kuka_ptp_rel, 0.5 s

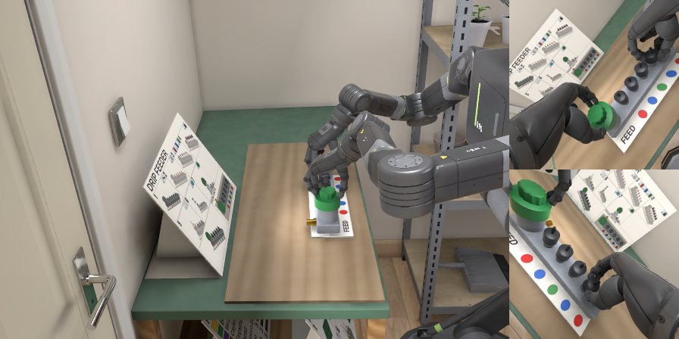R joints 17 48 -15 123 44 -79 19, 427 -260 82, 0 0 -100, 96 29 0, 23, tips 15 27 124, 24 63 126, 6 65 125, -10 43 56, -22 42 51. L joints 89 18 -97 109 49 -71 75, 434 -57 128, -1 0 -100, -90 43 0, 50, tips 15 -14 124, 24 -79 126, 6 -79 125, -10 -40 66, -21 -39 60. Torso joints 298. Base. Camera 565 1095 843, 4 -87 -49, -100 -1 -7

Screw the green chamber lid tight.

R: PTP_REL {A1 -0.11, A2 -0.07, A3 -0.09, A4 -0.08, A5 -0.15, A6 0.13, A7 -0.02}
R: GRIP(7.6)
L: PTP_REL {A1 -0.60, A2 -16.85, A3 0.50, A4 -15.73, A5 9.05, A6 -31.88, A7 45.97}
L: GRIP(49.4)
L: SET_middle({middle_x 0.2, middle_y -1.0, middle_z -0.7})
SET_torso({t1 1.1})
